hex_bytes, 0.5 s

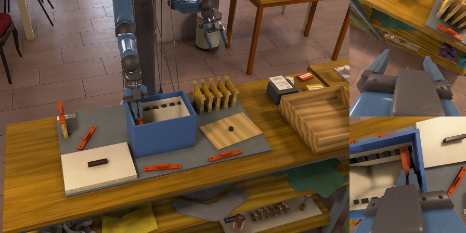R -133 1027 1204, 13 90 -41, -95 0 -30, 11. L 264 1058 1870, 34 77 -54, -85 0 -53, 94. Base. Camera 1200, 1 65 76, 100 -2 0

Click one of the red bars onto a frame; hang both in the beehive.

7FF80480B7F08017ECB9E800800800800800800000800800800
